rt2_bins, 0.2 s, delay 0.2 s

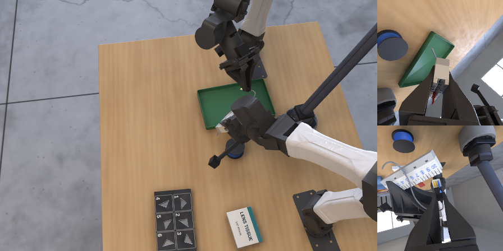R 161 -71 183, -30 76 -58, -93 -36 1, 11. L 241 5 130, 8 -70 -71, 38 -64 67, 19. Camera 455 545 1169, -10 -48 -87, -97 24 -2

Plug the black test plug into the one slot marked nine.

0 126 132 127 135 124 146 252 128 128 128 128 128 128 223
